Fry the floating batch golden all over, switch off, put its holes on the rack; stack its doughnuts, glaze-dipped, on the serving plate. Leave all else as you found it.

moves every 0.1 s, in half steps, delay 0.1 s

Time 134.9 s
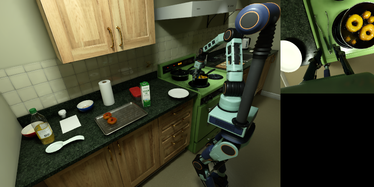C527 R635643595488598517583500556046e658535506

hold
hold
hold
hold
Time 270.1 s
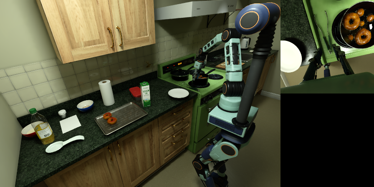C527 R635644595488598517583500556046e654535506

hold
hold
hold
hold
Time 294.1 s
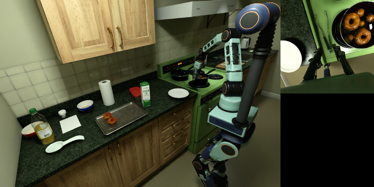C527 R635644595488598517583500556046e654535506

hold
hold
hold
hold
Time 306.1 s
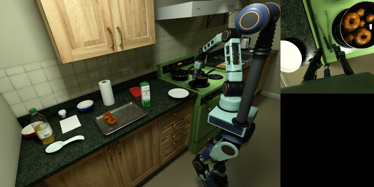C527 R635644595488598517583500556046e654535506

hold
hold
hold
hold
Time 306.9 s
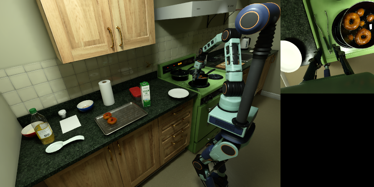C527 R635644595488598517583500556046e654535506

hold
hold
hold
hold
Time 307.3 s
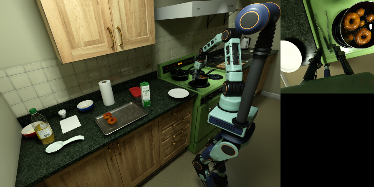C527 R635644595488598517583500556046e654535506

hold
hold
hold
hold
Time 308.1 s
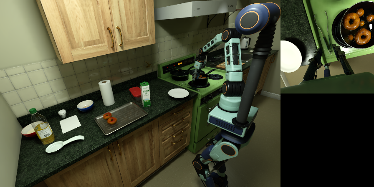C527 R635644595488598517583500556046e654535506

hold
hold
hold
hold
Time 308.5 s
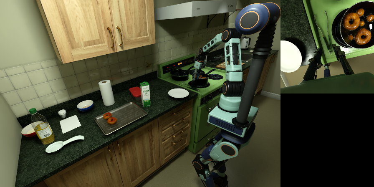C527 R635644595488598517583500556046e654535506

hold
hold
hold
hold
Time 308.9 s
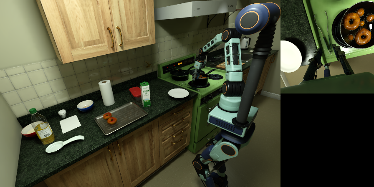C527 R635644595488598517583500556046e654535506

hold
hold
hold
hold
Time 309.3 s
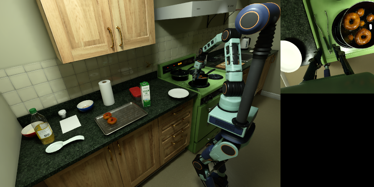C527 R635644595488598517583500556046e654535506

hold
hold
hold
hold
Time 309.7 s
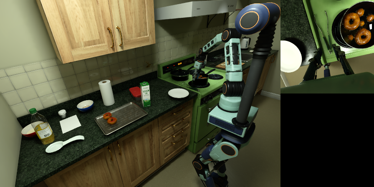C527 R635644595488598517583500556046e654535506

hold
hold
hold
hold
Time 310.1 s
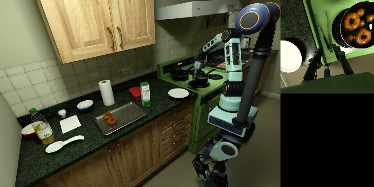C527 R635644595488598517583500556046e654535506

hold
hold
hold
hold
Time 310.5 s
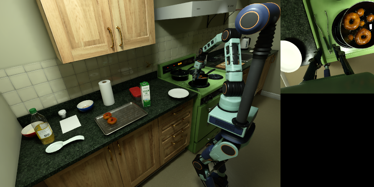C527 R635644595488598517583500556046e654535506

hold
hold
hold
hold
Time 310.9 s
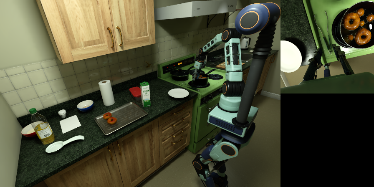C527 R635644595488598517583500556046e654535506

hold
hold
hold
hold
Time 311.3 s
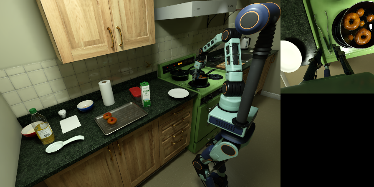C527 R635644595488598517583500556046e654535506

hold
hold
hold
hold
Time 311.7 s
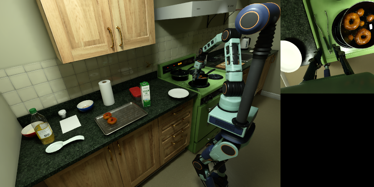C527 R635644595488598517583500556046e654535506

hold
hold
hold
hold
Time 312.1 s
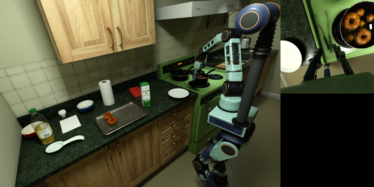C527 R635644595488598517583500556046e654535506

hold
hold
hold
hold
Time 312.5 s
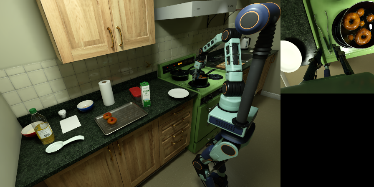C527 R635644595488598517583500556046e654535506

hold
hold
hold
hold
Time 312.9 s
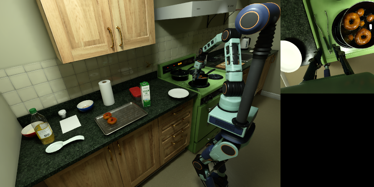C527 R635644595488598517583500556046e654535506

hold
hold
hold
hold
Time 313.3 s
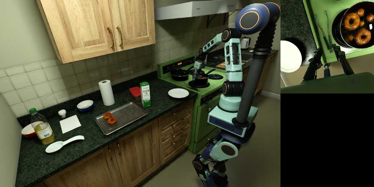C527 R635644595488598517583500556046e654535506

hold
hold
hold
hold
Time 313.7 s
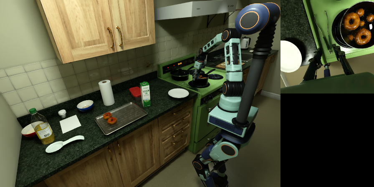C527 R635644595488598517583500556046e654535506

hold
hold
hold
hold
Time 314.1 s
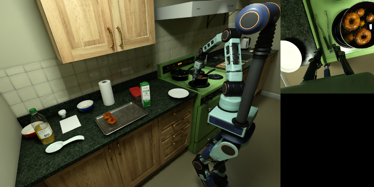C527 R635644595488598517583500556046e654535506

hold
hold
hold
hold
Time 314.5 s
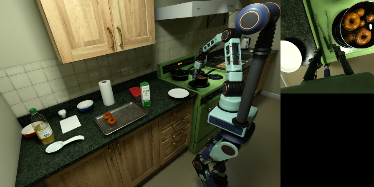C527 R635644595488598517583500556046e654535506

hold
hold
hold
hold
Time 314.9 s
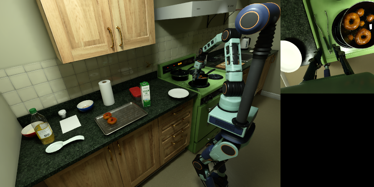C527 R635644595488598517583500556046e654535506

hold
hold
hold
hold
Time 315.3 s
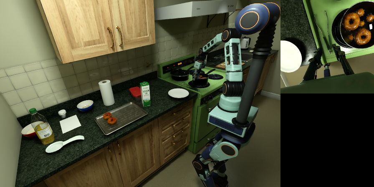C527 R635644595488598517583500556046e654535506

hold
hold
hold
hold
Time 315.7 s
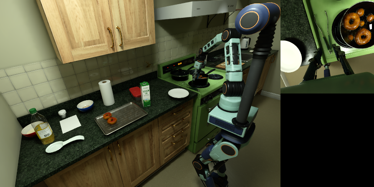C527 R635644595488598517583500556046e654535506

hold
hold
hold
hold
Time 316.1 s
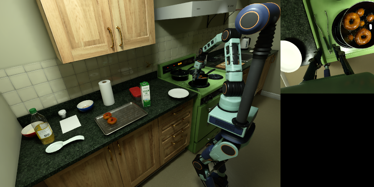C527 R635644595488598517583500556046e654535506

hold
hold
hold
hold
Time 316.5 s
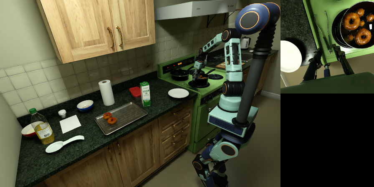C527 R635644595488598517583500556046e654535506

hold
hold
hold
hold
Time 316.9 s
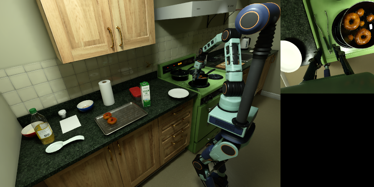C527 R635644595488598517583500556046e654535506

hold
hold
hold
hold
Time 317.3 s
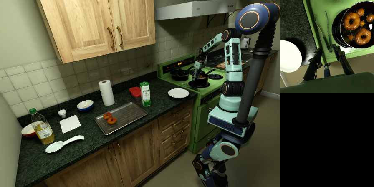C527 R635644595488598517583500556046e654535506

hold
hold
hold
hold
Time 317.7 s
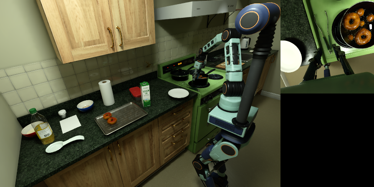C527 R635644595488598517583500556046e654535506

hold
hold
hold
hold
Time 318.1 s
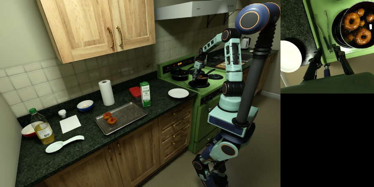C527 R635644595488598517583500556046e654535506

hold
hold
hold
hold
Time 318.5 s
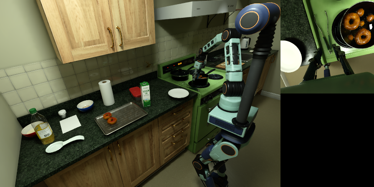C527 R635644595488598517583500556046e654535506

hold
hold
hold
hold
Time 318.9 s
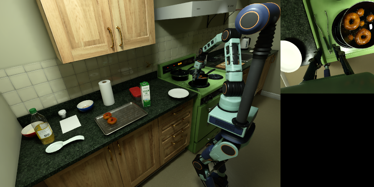C527 R635644595488598517583500556046e654535506

hold
hold
hold
hold
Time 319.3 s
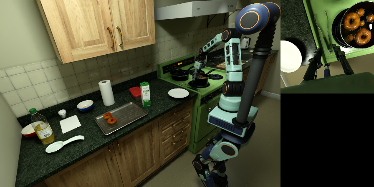C527 R635644595488598517583500556046e654535506

hold
hold
hold
hold
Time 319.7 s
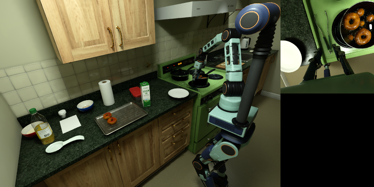C527 R635644595488598517583500556046e654535506

hold
hold
hold
hold
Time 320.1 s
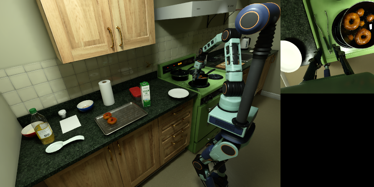C527 R635644595488598517583500556046e654535506

hold
hold
hold
hold
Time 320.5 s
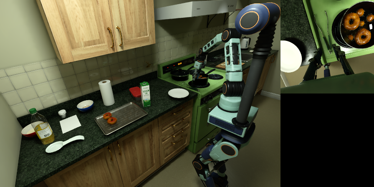C527 R635644595488598517583500556046e654535506

hold
hold
hold
hold
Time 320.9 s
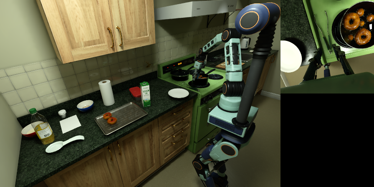C527 R635644595488598517583500556046e654535506

hold
hold
hold
hold
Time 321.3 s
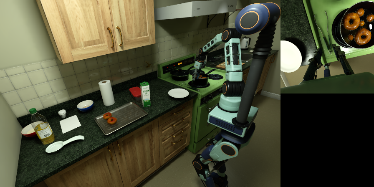C527 R635644595488598517583500556046e654535506

hold
hold
hold
hold
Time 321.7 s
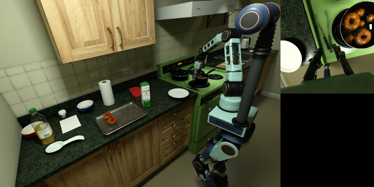C527 R635644595488598517583500556046e654535506

hold
hold
hold
hold
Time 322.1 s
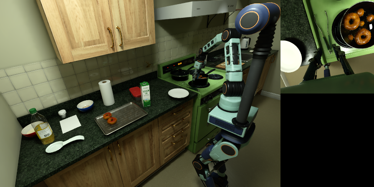C527 R635644595488598517583500556046e654535506

hold
hold
hold
hold
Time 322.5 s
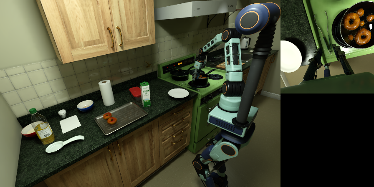C527 R635644595488598517583500556046e654535506

hold
hold
hold
hold
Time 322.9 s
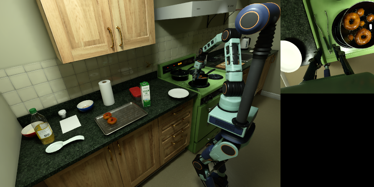C527 R635644595488598517583500556046e654535506

hold
hold
hold
hold
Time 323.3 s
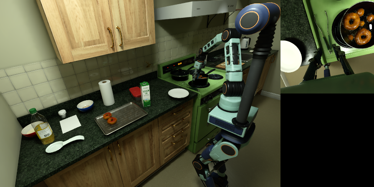C527 R635644595488598517583500556046e654535506

hold
hold
hold
hold
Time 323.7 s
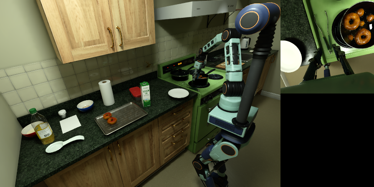C527 R635644595488598517583500556046e654535506

hold
hold
hold
hold
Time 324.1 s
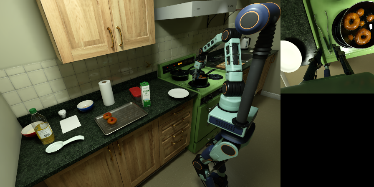C527 R635644595488598517583500556046e654535506

hold
hold
hold
hold
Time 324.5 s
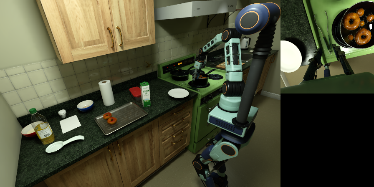C527 R635644595488598517583500556046e654535506

hold
hold
hold
hold
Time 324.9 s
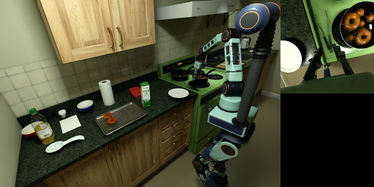C527 R635644595488598517583500556046e654535506

hold
hold
hold
hold
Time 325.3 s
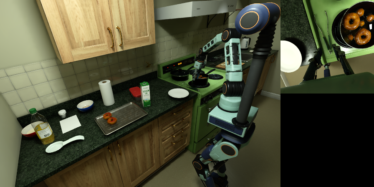C527 R635644595488598517583500556046e654535506

hold
hold
hold
hold
